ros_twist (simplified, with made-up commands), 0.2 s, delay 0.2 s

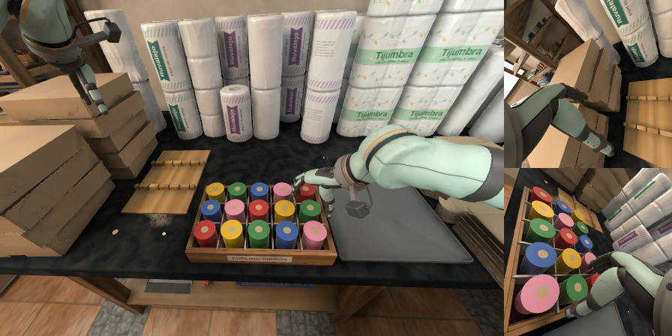R 493 -26 98, 0 0 -100, 56 83 0, 74, tips 13 -4 104, 18 84 105, 3 83 105. L 504 453 302, -1 0 -100, -50 -86 0, 81, tips 12 10 103, 18 -89 104, 3 -90 105. Base. Head 14 29. Camera 196 23 449, 73 21 -65, 24 -97 -5

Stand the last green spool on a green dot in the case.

right_twist: {linear: {x: 0.017, y: -0.068, z: 0.171}, angular: {x: 0.00, y: -0.01, z: 0.04}}
right_gripper: {position: 0.081}
right_thumb: {thumb_x: 0.000, thumb_y: 0.000, thumb_z: 0.000}
right_index: {index_x: 0.000, index_y: 0.000, index_z: 0.000}
right_middle: {middle_x: 0.000, middle_y: 0.000, middle_z: 0.000}
left_twist: {linear: {x: 0.000, y: 0.000, z: 0.000}, angular: {x: 0.00, y: 0.00, z: 0.00}}
left_gripper: {position: 0.081}
left_thumb: {thumb_x: 0.000, thumb_y: 0.000, thumb_z: 0.000}
left_index: {index_x: 0.000, index_y: 0.000, index_z: 0.000}
left_middle: {middle_x: 0.000, middle_y: 0.000, middle_z: 0.000}
cmd_vel: {linear: {x: 0.000, y: 0.000}, angular: {z: 0.00}}
head: {pan: 0.00, tilt: 0.00}
